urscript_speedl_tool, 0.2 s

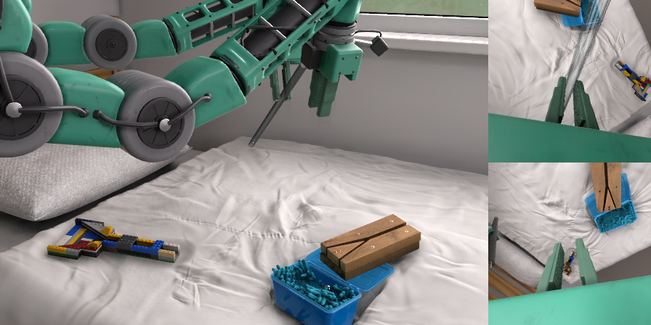R 131 227 896, -9 96 28, 36 29 -88, 22. L 85 260 1114, 9 91 -41, -97 0 -22, 15. Base. Camera 595, 0 34 94, 100 0 0

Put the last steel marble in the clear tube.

speedl(in_tool([-0.042, 0.175, 0.159, -0.37, -0.07, -0.39]), a=5) # right
rq_move(201) # right
speedl(in_tool([0.000, 0.000, 0.000, 0.00, 0.00, 0.00]), a=5) # left
rq_move(255) # left
set_base([0.000, 0.000, 0.00])
